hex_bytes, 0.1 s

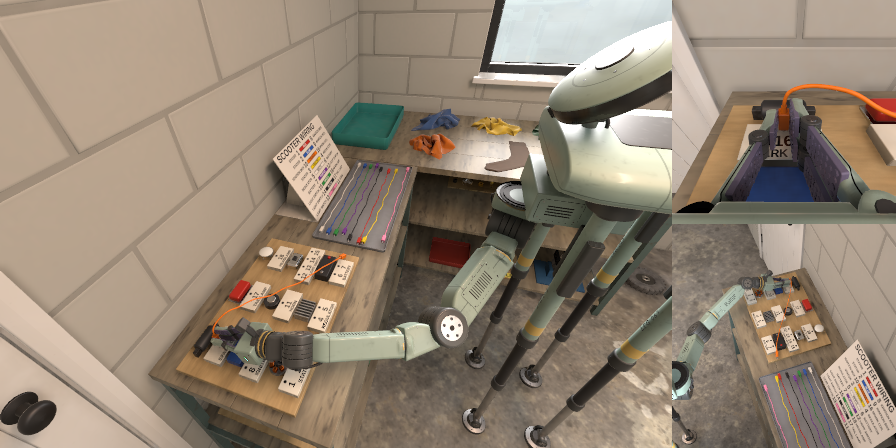R -339 747 444, -89 31 32, 34 1 94, 12. Base. Camera 812, -3 64 76, 100 5 0

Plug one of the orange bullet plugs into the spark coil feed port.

7FA801801800800800F09800800800
